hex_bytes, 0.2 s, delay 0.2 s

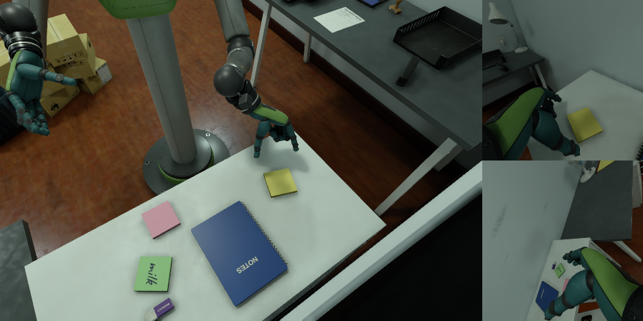R -379 425 419, 84 21 -50, -54 40 -74, 96, tips 15 -12 123, 21 106 124, 4 106 125, -13 107 122, -28 104 102. L 99 625 452, 11 87 -48, -98 1 -20, 65, tips 15 8 124, 16 -101 125, 6 -43 74, -10 -40 66, -22 -39 59. Camera 714, 1 83 56, 100 -1 0

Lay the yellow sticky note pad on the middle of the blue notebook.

80080080080080080000080080080080080080080080080080080080080080080080A8098978077F280350E800800800800800800800800800800800800800800800
